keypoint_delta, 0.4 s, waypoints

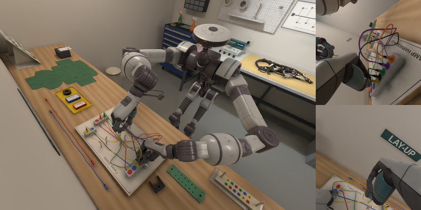R -99 523 397, -10 99 -10, -68 -14 -72, 0, tips 23 50 134, 28 64 136, 9 56 78. L -12 692 339, -56 77 -32, 71 24 -66, 0, tips 19 -50 153, 24 -70 156, 9 -55 78. Base. Camera 777, 7 67 74, 99 -11 0

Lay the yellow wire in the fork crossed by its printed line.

R500501499502500504496499497t505522486i504480486m500500500 L501513496499501504499501504t504483494i503521493m500500500 B500500500
